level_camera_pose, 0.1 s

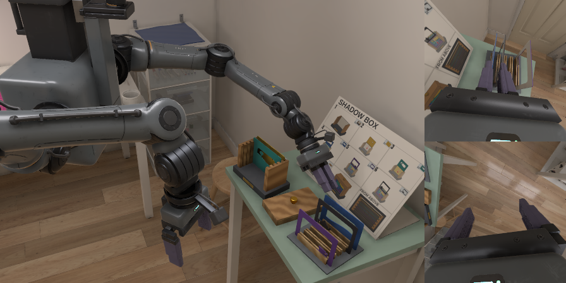R -40 655 557, 7 100 1, -52 5 -85, 94. L 359 835 922, 43 62 -65, -83 0 -55, 16. Base. Camera 999, 0 59 81, 100 -1 0
R490664389507600501448505415094 L590709480543562435417500445016 B500500500

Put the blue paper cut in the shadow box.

R490664389507600502448505415094 L596711472544562435417500444016
